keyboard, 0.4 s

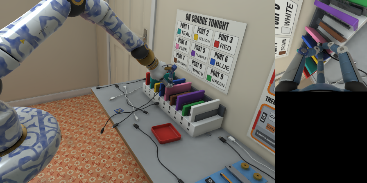R 173 427 892, 62 72 32, -64 70 -32, 5, tips 0 -2 143, 14 5 145, -14 5 146. Base. Camera 1367, 2 47 88, 100 -4 0

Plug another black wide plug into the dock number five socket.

> d1 f6 x5
